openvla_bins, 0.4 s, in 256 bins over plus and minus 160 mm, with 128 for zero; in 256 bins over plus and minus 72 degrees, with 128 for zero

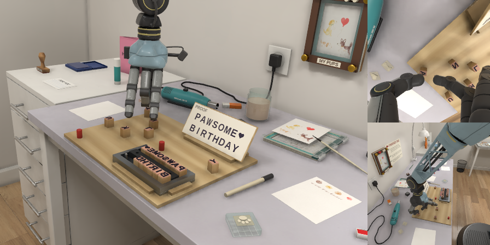R -100 -54 1024, -6 93 36, -4 36 -93, 18, tips 0 -22 158, 30 123 158, 0 20 160, -30 125 157. Base. Camera 399, 5 -92 -38

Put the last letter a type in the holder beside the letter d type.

128 128 138 127 136 132 30 128 128 128 128 128 128 128 128 128 128 128 128 128 128 128
